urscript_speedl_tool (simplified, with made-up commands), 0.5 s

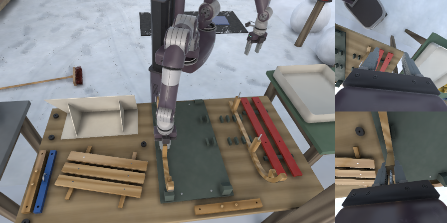R 14 852 558, 1 100 1, 99 -1 11, 22. L 531 705 1141, 1 100 0, 94 -1 34, 64. Base. Camera 994, 2 74 67, 100 -3 0

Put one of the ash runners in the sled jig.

right: speedl(in_tool([0.003, -0.002, 0.027, 0.00, 0.00, 0.00]), a=5)
right: rq_move(255)
left: speedl(in_tool([0.000, 0.000, 0.000, 0.00, 0.00, 0.00]), a=5)
left: rq_move(82)
set_base([0.000, 0.000, 0.000])
